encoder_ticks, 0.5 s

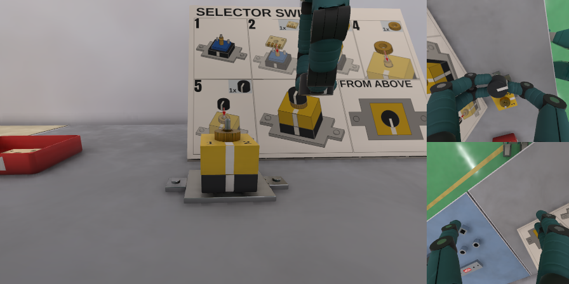R joints 134 80 -78 104 112 -100 -34, 489 -235 176, 0 0 -100, 0 100 0, 126, tips 0 -75 146, 12 74 147, -12 74 147. L joints 140 56 -86 120 -69 81 -85, 396 46 101, 0 -1 -100, -100 -7 0, 20, tips 0 20 128, 12 -17 130, -12 -17 130. Torso joints 334. Base. Camera 172 42 105, 86 44 -24, 45 -89 0
3567,2964,1162,3236,3322,912,1656,126,0,-75,146,12,74,147,-12,74,147,3636,2688,1070,3409,1267,2973,1085,20,0,20,128,12,-17,130,-12,-17,130,334,0,0,2048

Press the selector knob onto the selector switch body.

3567,2964,1162,3236,3322,912,1655,126,0,-75,146,12,74,147,-12,74,147,3615,2853,1071,3549,1263,2975,1056,6,0,7,121,12,-5,123,-12,-6,124,334,0,0,2048
